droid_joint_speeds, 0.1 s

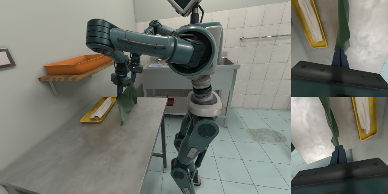R joints 117 30 -125 117 86 -59 -4, 437 -113 1026, 27 1 -96, 96 0 27, 2. L joints 110 30 -119 115 81 -64 -20, 445 101 1013, 27 0 -96, -93 28 -26, 2. Torso joints 473. Base. Camera 55 773 1330, 29 -86 -42, -96 -27 -10

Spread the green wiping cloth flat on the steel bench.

[-0.04, -0.05, 0.02, -0.17, -0.02, 0.00, -0.08, 0.98, -0.05, 0.04, 0.02, -0.25, 0.06, 0.02, -0.14, 0.99, -0.001, 0.000, 0.000, 0.00]
